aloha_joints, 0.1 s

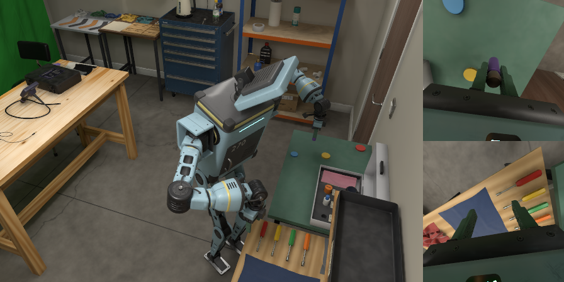R joints 103 56 -96 121 85 -83 53, 392 -245 978, 1 0 -100, -22 98 0, 70. L joints 93 121 -103 126 81 -68 34, 166 550 925, 0 0 -100, -46 89 0, 24. Torso joints 490. Base. Camera 959 -985 2192, -58 51 -63, 66 75 0
[1.615, 2.112, -1.804, 2.204, 1.406, -1.181, 0.594, 0.22, 1.789, 0.978, -1.683, 2.118, 1.480, -1.457, 0.929, 0.63, 0.490, 0.000, 0.000, 0.000]

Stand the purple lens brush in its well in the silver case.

[1.622, 2.026, -1.790, 2.270, 1.376, -1.214, 0.750, 0.19, 1.788, 0.978, -1.684, 2.116, 1.480, -1.456, 0.928, 0.63, 0.490, 0.000, 0.000, 0.000]
